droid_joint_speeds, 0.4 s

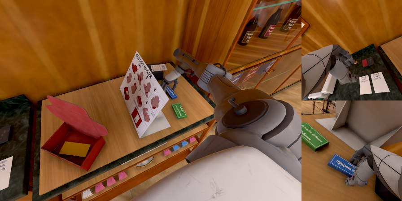R joints 38 51 -25 38 100 -84 -102, 591 -556 29, 1 3 -100, 22 98 4, 58, tips 13 15 134, 25 90 136, 6 89 135, -12 89 131. L joints 10 74 6 132 52 -78 47, 562 453 401, 21 1 -98, -97 -9 -21, 40, tips 14 -22 134, 25 -79 136, 6 -78 135, -11 -79 132. Torso joints 916. Base. Head -36 50. Camera 117 -46 723, 52 -38 -76, -59 -81 0

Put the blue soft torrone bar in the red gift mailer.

[0.00, 0.00, 0.00, 0.01, 0.00, 0.00, 0.00, 0.56, 0.002, 0.010, 0.001, 0.000, -0.016, 0.000, 0.000, -0.016, 0.000, 0.000, -0.016, 0.000, 0.00, 0.00, 0.00, 0.00, 0.00, 0.00, 0.00, 0.61, 0.000, 0.000, 0.000, 0.000, 0.000, 0.000, 0.000, 0.000, 0.000, 0.000, 0.000, 0.000, 0.000, 0.000, 0.000, 0.000, 0.00, 0.00]
